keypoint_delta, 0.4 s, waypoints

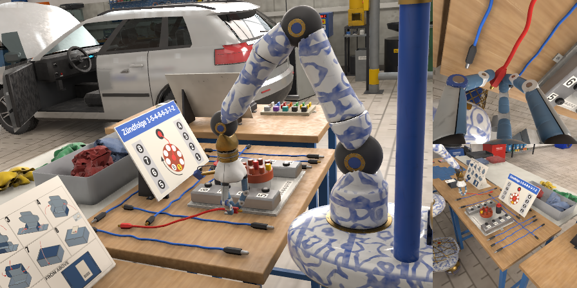R 0 572 1223, 3 100 7, 42 -8 90, 9, tips 0 -28 145, 5 0 146, -5 0 147. Base. Camera 1496, -3 30 95, 100 9 0

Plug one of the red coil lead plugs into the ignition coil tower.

R572361534494501481511498517t500524489i468484471m533484470 B500500500
